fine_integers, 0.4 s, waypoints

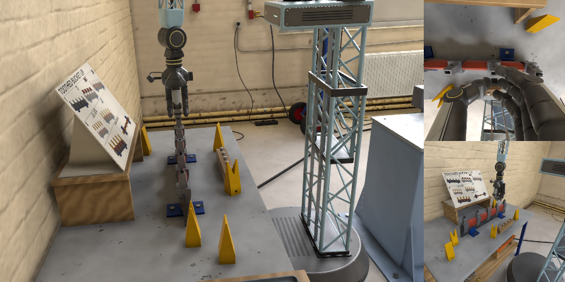R 539 132 232, 0 -3 -100, 6 -100 3, 11, tips 0 -17 176, 30 9 177, 0 16 178, -30 7 178. Camera 425 1503 660, -1 -93 -37, -100 2 -4
53923,13211,23200,31131,956,43,1061,0,-1749,17569,3034,899,17729,0,1642,17845,-3034,722,17767

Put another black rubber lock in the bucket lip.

53908,13254,21169,30955,965,171,0,0,-1522,17505,3034,900,17723,0,1331,17725,-3034,712,17771
